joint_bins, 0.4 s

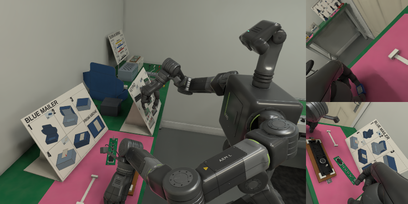R joints 50 52 -29 131 64 -94 31, 403 -201 221, 0 0 -100, 91 42 0, 18, tips 15 23 124, 15 71 125, 6 43 74, -10 40 66, -21 39 60. L joints 75 30 -95 89 -131 102 -47, 507 215 17, 0 0 -100, -32 -95 0, 9, tips 15 -28 124, 15 -62 125, 6 -43 71, -10 -40 62, -21 -39 57. Torso joints 312. Base. Camera 409 767 726, -2 -90 -44, -100 -2 8

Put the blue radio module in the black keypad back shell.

128 128 128 128 128 128 128 50 128 128 128 128 128 128 128 128 128 128 128 128 128 128 128 138 131 131 136 136 137 127 0 128 128 128 128 128 128 128 128 126 128 128 126 128 128 126 128 128 128 128
